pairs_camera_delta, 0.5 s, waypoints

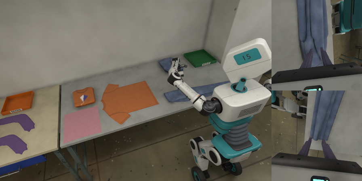R 960 -128 1564, 8 74 66, -30 -62 73, 46. L 414 -15 1567, 22 95 20, 22 15 -96, 33. Base. Camera 1936, -8 -74 -67

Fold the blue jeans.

R: position x=+6 y=+44 z=+38 rotation rx=+0.6 ry=-0.2 rz=+0.2 grip=+4 | L: position x=+13 y=+42 z=-4 rotation rx=-3.4 ry=+0.8 rz=-0.6 grip=-4 | base forward=+0 left=+0 turn_left=+0.0
